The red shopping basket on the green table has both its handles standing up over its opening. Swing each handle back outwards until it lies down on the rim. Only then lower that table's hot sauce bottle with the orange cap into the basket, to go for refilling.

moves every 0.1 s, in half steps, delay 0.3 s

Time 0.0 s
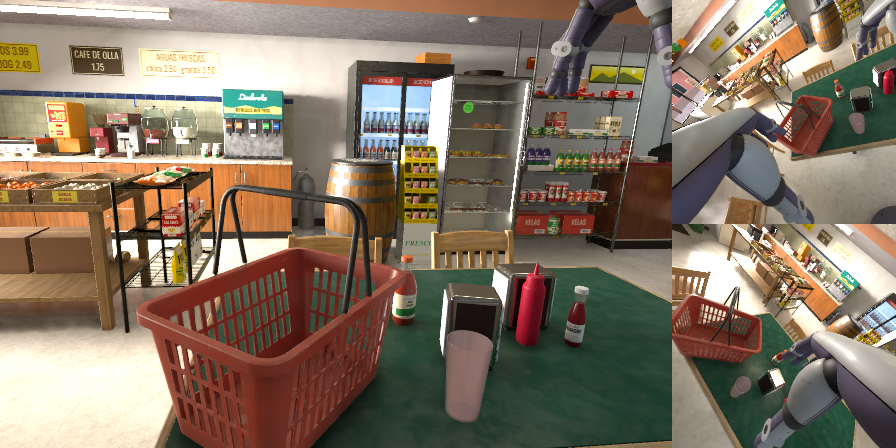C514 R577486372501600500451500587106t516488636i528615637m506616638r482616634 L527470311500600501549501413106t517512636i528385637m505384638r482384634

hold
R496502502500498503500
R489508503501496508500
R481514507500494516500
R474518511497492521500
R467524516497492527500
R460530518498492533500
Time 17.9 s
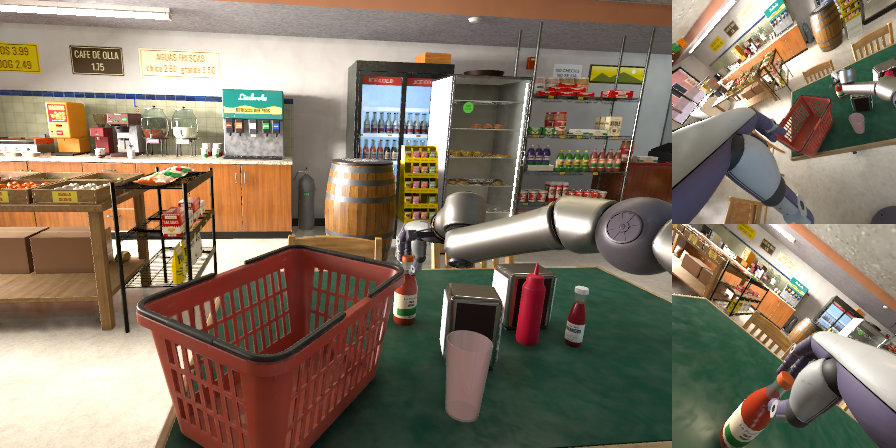C514 R546580482491593534477464591036t517527636i525579638m505580638r486580634 L527470311500600501549501413106t517512636i528385637m506384638r482384634

Ri500496500m500495500r500495500
Ri500495500m500495500r500495500
Rm500495500r500495500
Ri500496500m500495500r500495500
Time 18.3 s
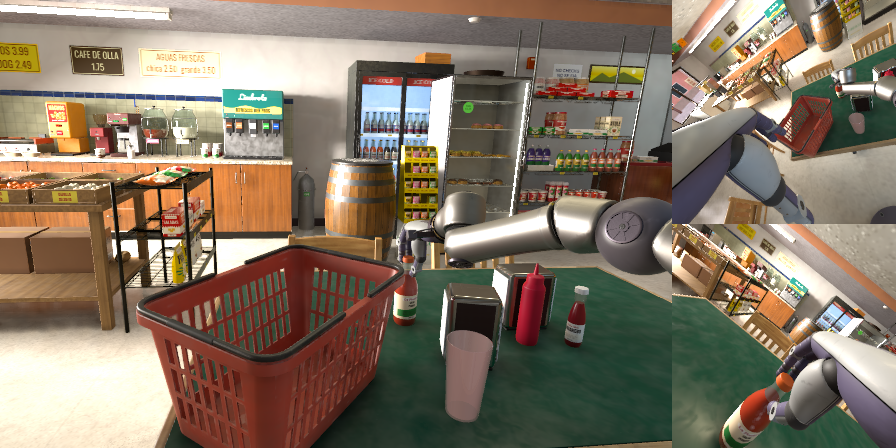C514 R546580482491593535477464591035t517523636i525574638m506575638r486575634 L527470311500600501549501413106t517512636i528385637m506384638r482384634

Ri500499500m500495500r500495500
Ri500500499m500495500r500495500
Rm500495500r500495500
Rt500509499i499494499m500498499r500497500
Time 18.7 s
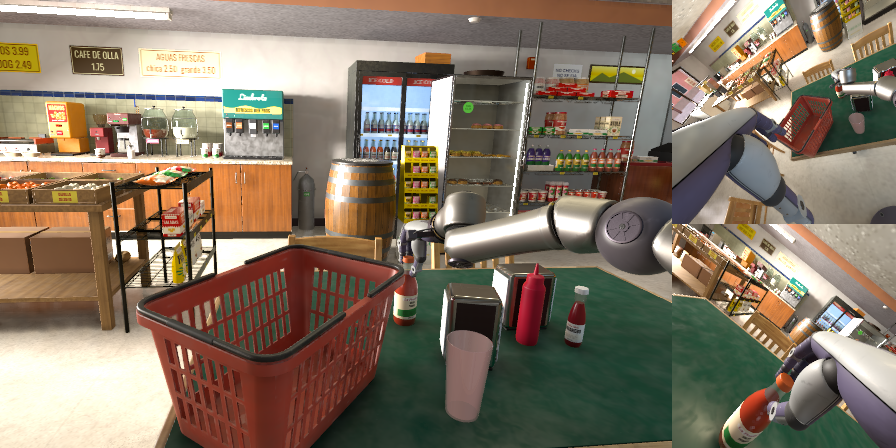C514 R546580483491593535477464591030t517523636i524571638m506568638r487568634 L527470311500600501549501413106t517512636i528385637m506384638r482384634

Rt502525494i499485496m500495497
Rt503539487i498477492m500491495
Rt503531490i498480493m500491495
Rt503528491i498479493m500490496r500498500
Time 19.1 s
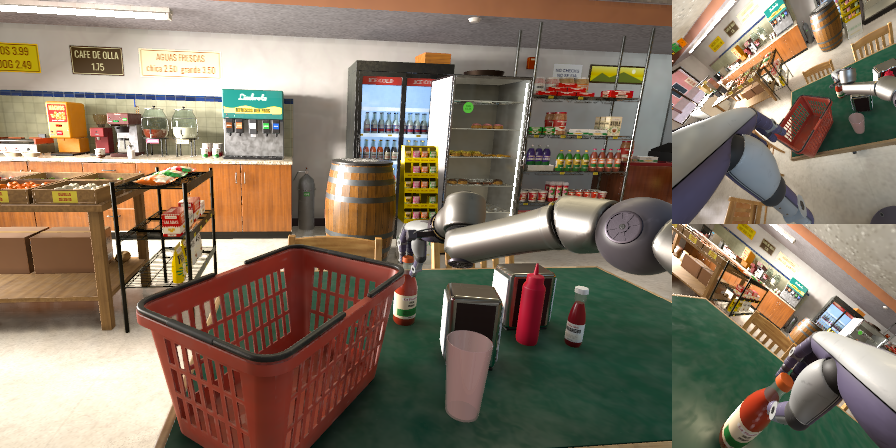C514 R546580483491593535477464591027t517524636i524571637m506564638r487563634 L527470311500600501549501413106t517512636i528385637m505384638r482384634

hold
hold
hold
R500496500t505533488i498476491m500489495
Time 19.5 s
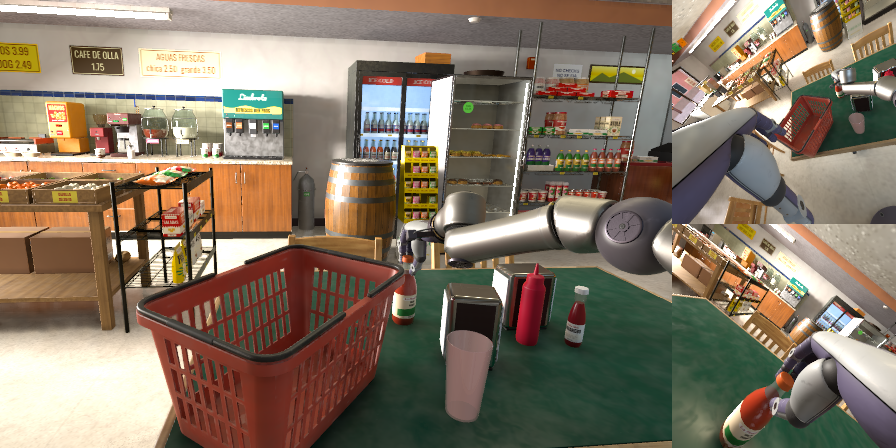C514 R545580482491593534477464591022t515529636i524570638m505564637r487562634 L527470311500600501549501413106t517512636i528385637m506384638r482384634

R500486500t506537485i498474489m500488494
R497468497t506537486i498475490
R494446495t506529490i498480492m500491495
R490434491t506532488i498478491m500489494
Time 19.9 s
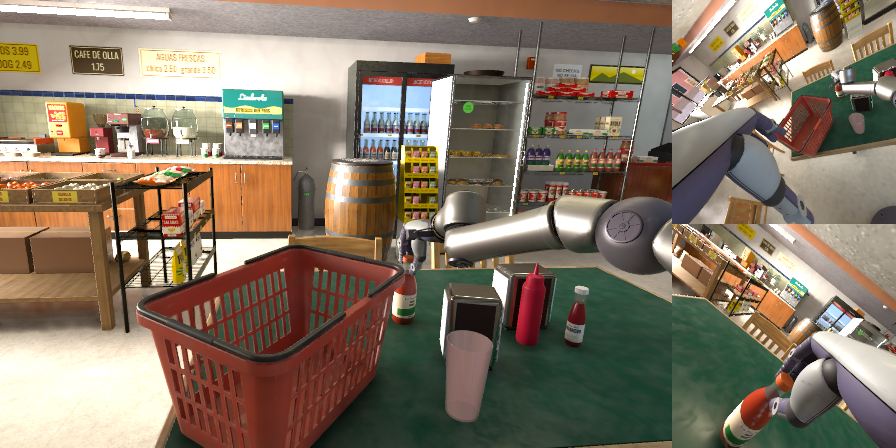C514 R546580482491593534477464591021t515528636i524569638m506564638r487561634 L527470311500600501549501413106t517512636i528385637m506384638r482384634

R488430487t507536486i498476490m500488494
R489440488t507538484i498474489
R491454489t507541483i498471488m500484493r500498500
R494476492r500496500
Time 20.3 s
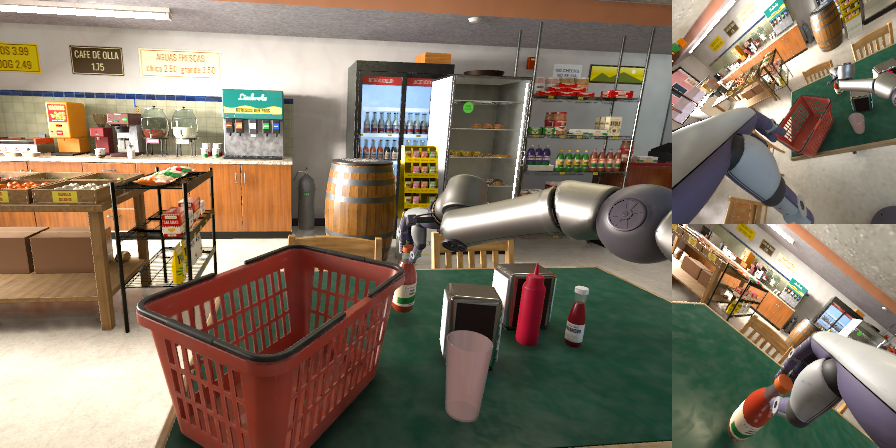C514 R544570481491593534477464591020t516529636i524568638m505563637r487561634 L527470311500600501549501413106t517512636i528385637m506384638r482384634

Rm500485493
hold
hold
hold
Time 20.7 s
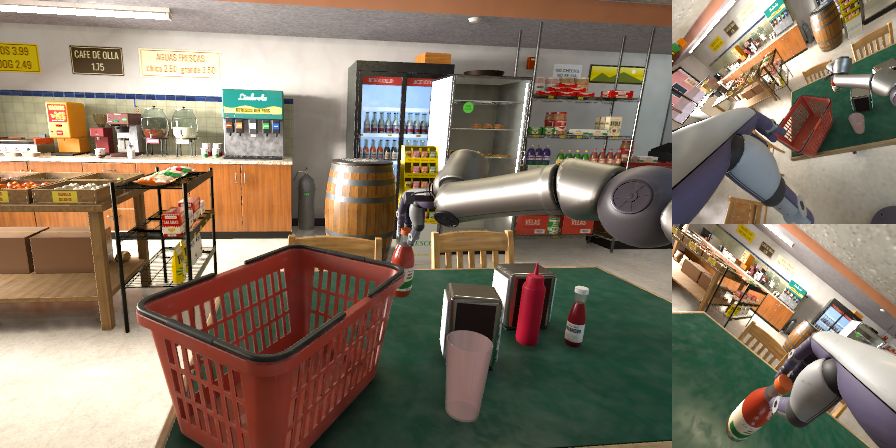C514 R542561479491593535477464591019t516529636i524567638m505562638r488559634 L527470311500600501549501413106t517512636i528385637m505384638r482384634

hold
R494478495501500501500
R488456487
R480434477
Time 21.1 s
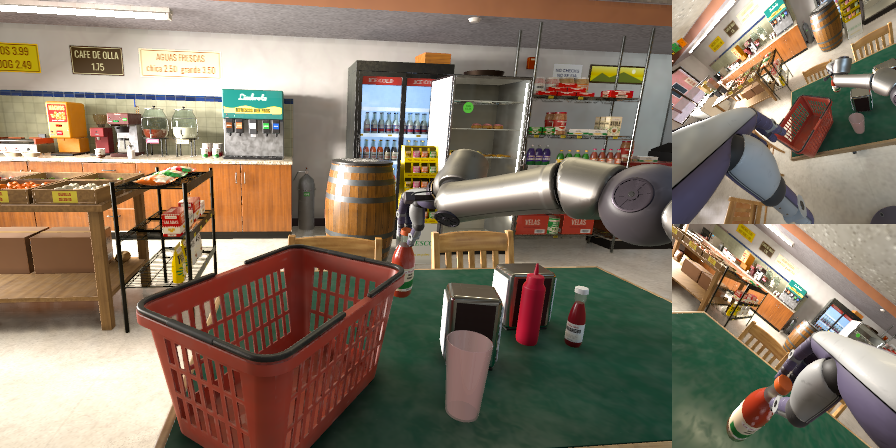C514 R543561479492594534477465591019t515529636i524567638m506562638r488557634 L527470311500600501549501413106t517512636i528385637m505384638r482384634

R473426470
R468414461t508542482
R465416453
R463418446504500501500
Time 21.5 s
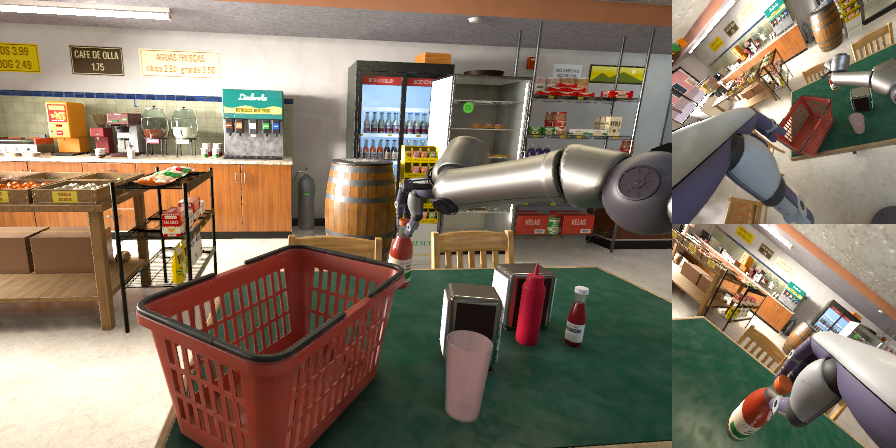C514 R540553476491593535477464590019t515529636i524567638m505562638r488557634 L527470311500600501549501413106t517512636i528385637m506384638r482384634

R461424439507500501500
R460426430509500502500
R456434426509498502500
R452442425507498504500
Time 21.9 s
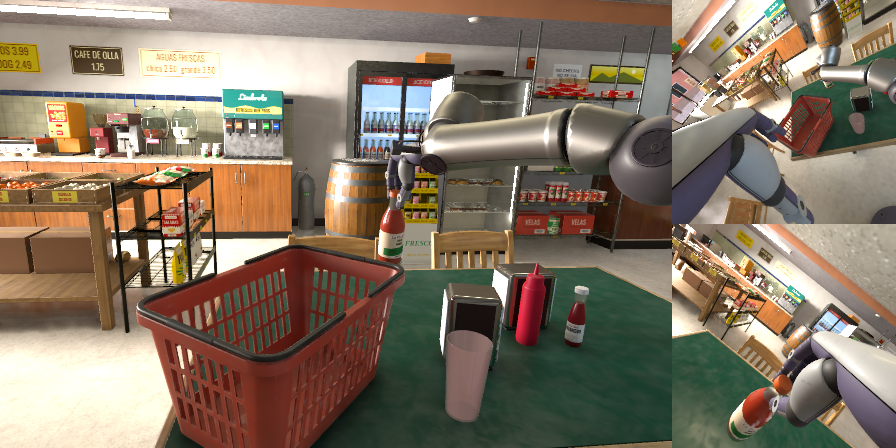C514 R532535467491593536478463590019t516529636i524567638m506561638r488557634 L527470311500600501549501413106t517512636i528385637m506384638r482384634

R444452424504500501500
R441466421
R436484422500500500500
R436506427497500500500
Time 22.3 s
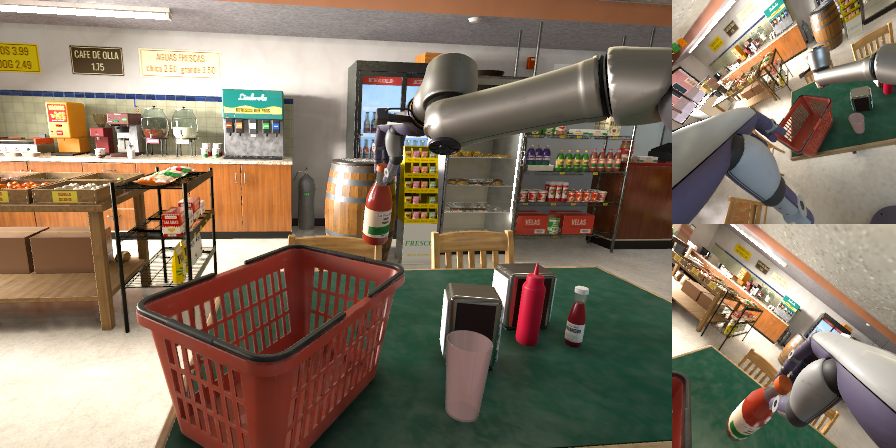C514 R523521451489590542478456587019t516529636i524567638m505561638r488557634 L527470311500600501549500413106t517512636i528385637m506384638r482384634

R438526431
R443542438496500499500
R446556444496500499500
R450568453493500499500
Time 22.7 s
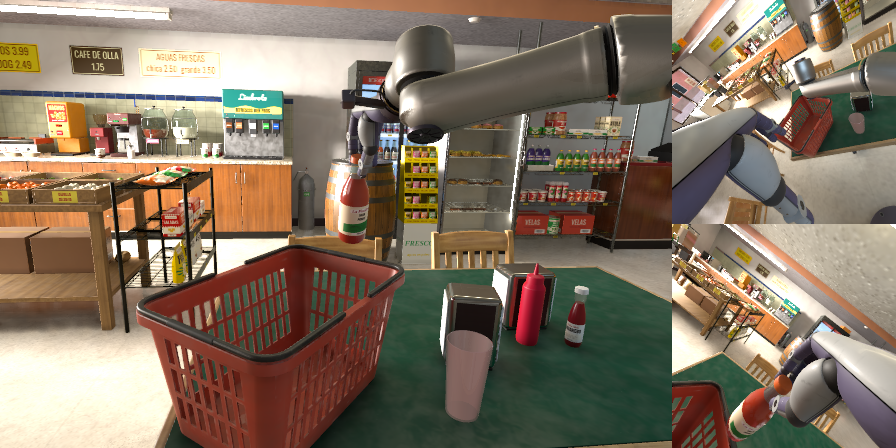C514 R509517434489590542478456587019t516529636i524567638m506561638r488557634 L527470311500600501549501413106t517512636i528385637m506384638r482384634

R455572466490498499500
R460578478487498497500
R464580487486500495500
R468584493486500495500
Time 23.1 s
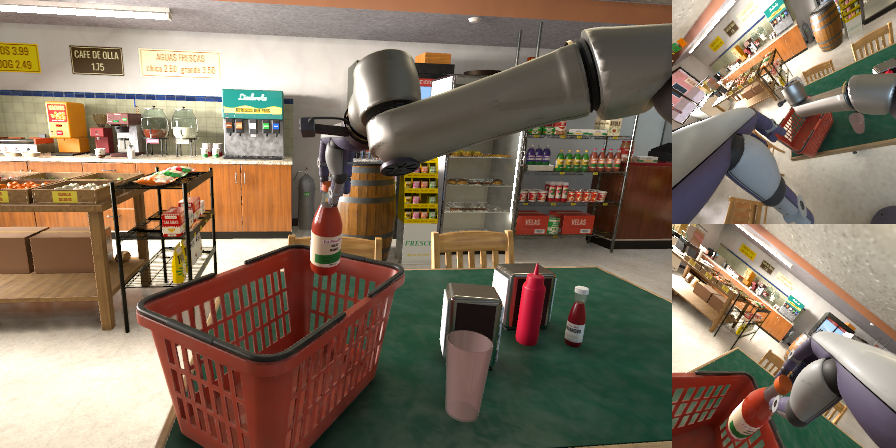C514 R497529422490592539478460589019t516529636i524567638m506561638r488557634 L527470311500600501549501413106t517512636i528385637m505384638r482384634

R473588497486500498500
R479586500489500498500
R484580500493500499500
R489570498496500499500
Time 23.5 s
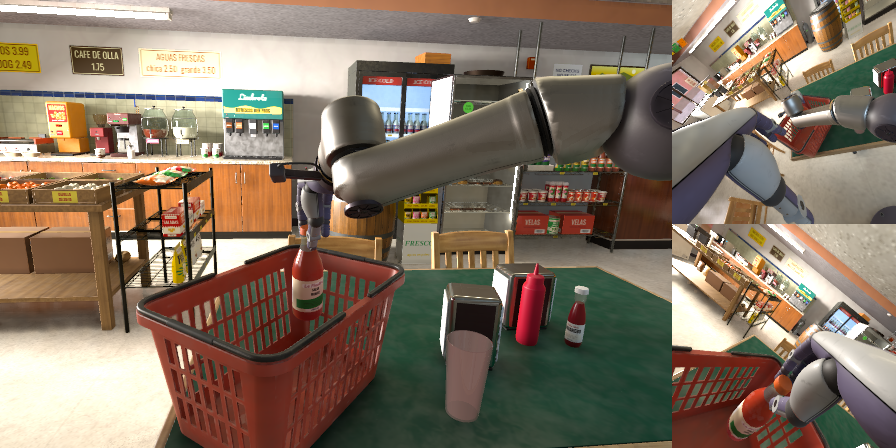C514 R489548418493596529476471593019t516529636i524567638m505561638r488557634 L527470311500600501549501413106t517512636i528385637m506384638r482384634

R493554496
R496542496
R500534497
R501526499
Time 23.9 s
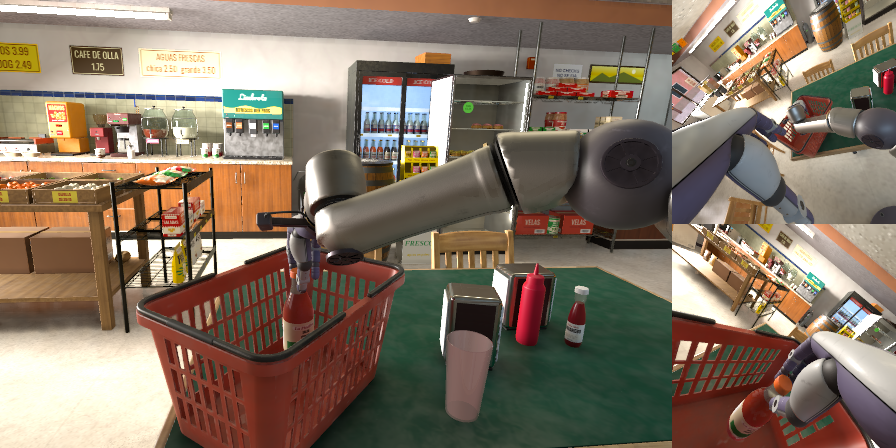C514 R485566417494597522476477594019t516529637i524567638m506561638r488557634 L527470311500600501549501413106t517512636i528385637m505384638r482384634

R500518500
R500516500
R500512500
hold
